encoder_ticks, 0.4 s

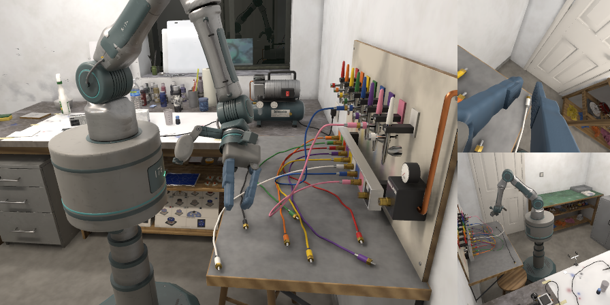R joints 20 40 123 80 -49 142, 456 -349 988, 5 -81 -58, -94 -23 24, 21. Torso joints 266. Base. Camera 545 -966 1363, -14 91 -38, 99 13 -4
2271,2497,3450,2960,1485,3660,21,266,0,0,2048

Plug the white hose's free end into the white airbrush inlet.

2313,2577,3507,2831,1445,3908,21,266,0,0,2048
